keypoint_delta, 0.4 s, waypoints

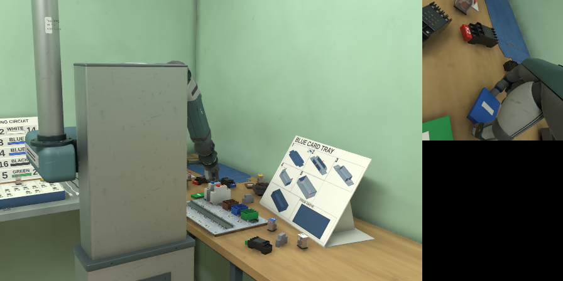R 21 540 1733, 13 99 -3, 25 0 97, 32, tips 14 14 125, 15 80 126, 6 44 71. Base. Camera 556, 0 19 98, 100 -2 0

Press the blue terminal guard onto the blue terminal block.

R530501485425500541456501516t501502500i500497500m500500500 B500500500
